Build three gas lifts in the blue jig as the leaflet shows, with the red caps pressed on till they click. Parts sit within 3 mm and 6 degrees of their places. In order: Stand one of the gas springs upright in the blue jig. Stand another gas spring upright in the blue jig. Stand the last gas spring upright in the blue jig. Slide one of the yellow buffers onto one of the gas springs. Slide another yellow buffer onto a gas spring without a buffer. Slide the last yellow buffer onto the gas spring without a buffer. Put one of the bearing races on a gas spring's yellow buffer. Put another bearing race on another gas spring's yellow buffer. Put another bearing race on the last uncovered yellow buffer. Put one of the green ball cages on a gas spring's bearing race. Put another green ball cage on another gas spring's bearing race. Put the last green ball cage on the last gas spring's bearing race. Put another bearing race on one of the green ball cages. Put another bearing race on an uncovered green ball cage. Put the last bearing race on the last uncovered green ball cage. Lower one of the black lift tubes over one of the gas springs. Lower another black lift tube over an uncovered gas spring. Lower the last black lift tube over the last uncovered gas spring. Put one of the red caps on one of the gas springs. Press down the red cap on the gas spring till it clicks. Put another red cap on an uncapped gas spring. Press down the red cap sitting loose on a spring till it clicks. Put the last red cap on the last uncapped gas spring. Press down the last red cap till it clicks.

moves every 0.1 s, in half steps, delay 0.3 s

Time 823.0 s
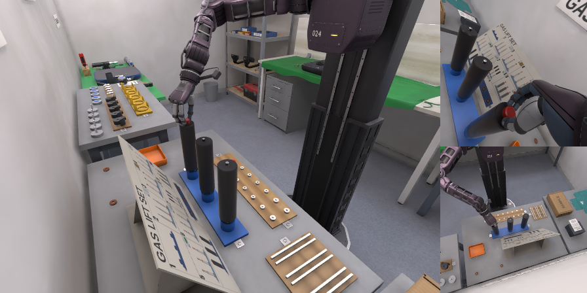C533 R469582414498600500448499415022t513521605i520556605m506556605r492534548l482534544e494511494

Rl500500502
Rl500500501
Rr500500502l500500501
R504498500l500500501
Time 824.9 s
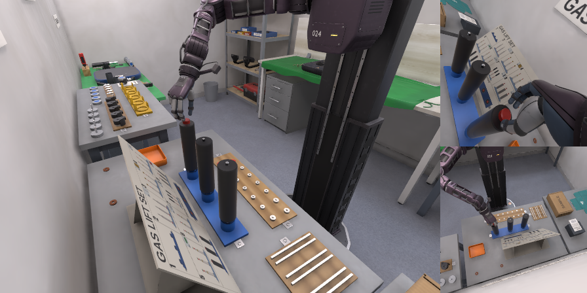C533 R470578414500600500448500415024t513521605i520558605m506558605r492534555l483533550e494508495

Rt500504500i500495500m500495500
Rt500505500i500494500m500495500
Rt500505500i500494500m500495500
Rt500505500i500494500m500495500
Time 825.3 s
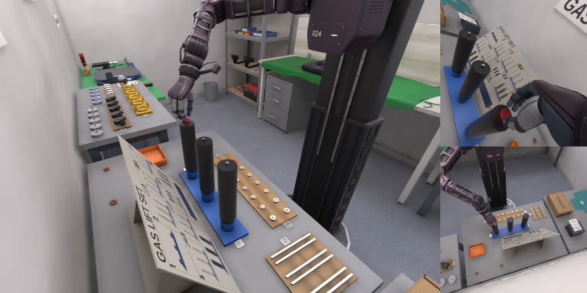C533 R470578414500600500448500415014t513526605i520552605m506552605r492534555l483533550e494508495

Rt500505500i499494500m500494500
Rt500505500i499495500m500494500
Rt500505500
R502500498t500505499i499496499m500497499
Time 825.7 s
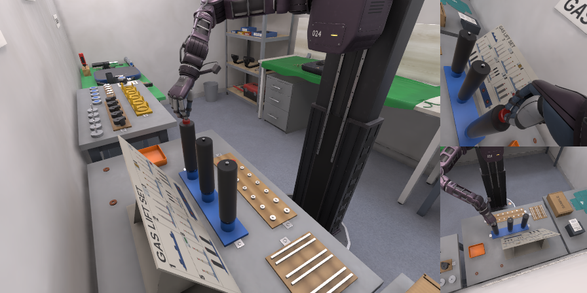C533 R470578414500600500448500415002t513531605i520545606m506546606r492534555l483533550e494508495

R502506498t501514495i498492497m499493496r499500498l500500498
R502512500t501510496i499495498m499495497
R502514500t500505498i500498499m499498499r500500497l500500498
R502514500t500504499l500500498
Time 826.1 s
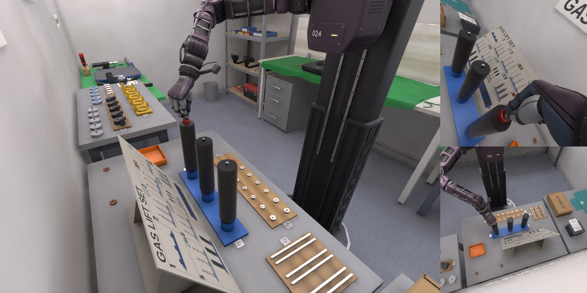C533 R470578414500600500448500415000t513535605i519542606m506542605r492534555l482533550e494508494

R504520500500500500500t501514494i498493497m499494496l500500498
R502524500t503524488i496488494m499488493r500501498l500500498
Rt504528485i496485493m499486492r500500498l500500498
R500524500i495487494r500500498
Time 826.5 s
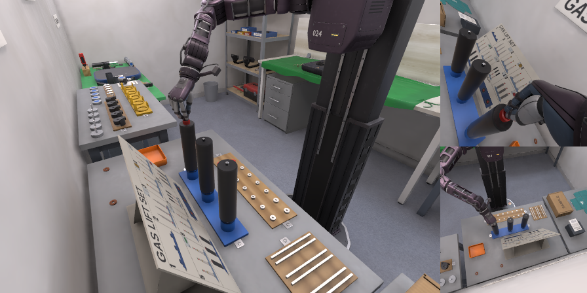C533 R470579414499600499448499415000t513536604i520542605m505542605r492533552l482533547e494510494

Rm499490494r500500498l501501498
Rt503521488i497491495m499491494r500501498
Rt502517491i497493497m499493496
Rt502518490i497493496m499492495l500501499
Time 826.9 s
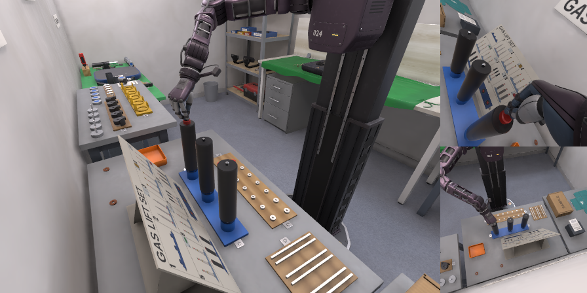C533 R470580413499600499448498414000t513541603i520538604m505538603r492534550l482534545e494510494

Rt503521488i497490495m499491494r499501499
Rt501515493i498493497m499494497
Rt503521488i497490495m499491494
Rt502518490i497492496m499492495
